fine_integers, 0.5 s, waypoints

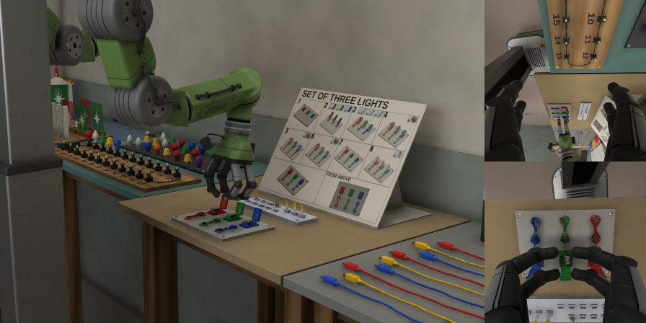R 329 -155 56, -19 1 -98, 9 100 -1, 16, tips 18 -16 130, 18 16 130, -18 16 131, -18 -16 131. L 401 261 201, -6 -37 -93, 99 -14 0, 126, tips 18 74 147, 18 -74 147, -18 -74 147, -18 74 147. Base. Camera -715 -1334 489, 66 72 -21, 73 -68 0
32893,-15550,5557,-1306,-29446,25,1622,1842,-1594,13045,1842,1629,13027,-1842,1584,13059,-1842,-1576,13060,40068,26058,20099,21624,18807,-4209,12610,1842,7401,14657,1842,-7408,14653,-1842,-7408,14654,-1842,7409,14653,0,0,0

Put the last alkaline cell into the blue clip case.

42451,-15595,5819,-1405,-30442,1686,1135,1842,-1378,12988,1842,1285,12907,-1842,1154,12960,-1842,-1149,12962,40137,26064,20068,21628,18815,-4220,12610,1842,7401,14657,1842,-7408,14653,-1842,-7408,14653,-1842,7409,14653,4,2,1
